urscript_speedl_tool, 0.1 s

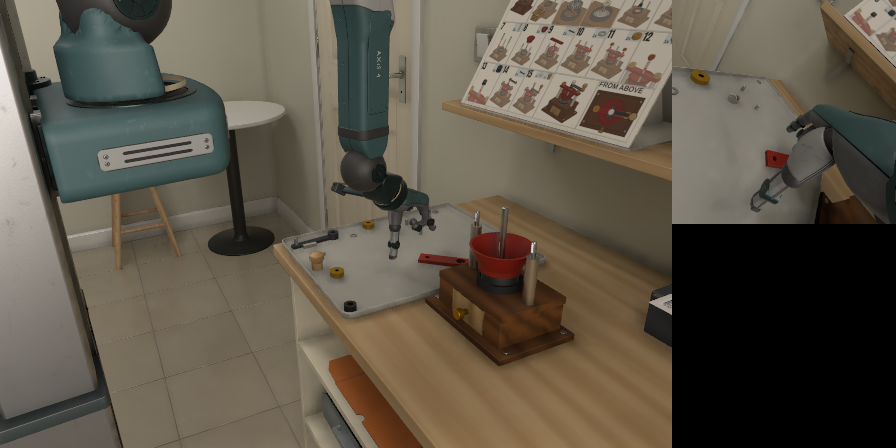R 132 470 984, 13 99 12, 73 -17 66, 72, tips 15 -12 123, 15 106 124, 6 43 74. Base. Camera 525, -2 40 92, 100 4 0

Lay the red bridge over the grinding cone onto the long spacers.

speedl(in_tool([-0.122, 0.051, 0.010, 0.15, -0.26, -0.06]), a=5)
rq_move(81)
set_thumb([0.003, 0.050, 0.008])
set_index([0.001, -0.101, 0.020])
set_middle([0.000, 0.000, 0.000])
set_base([0.000, 0.000, 0.00])
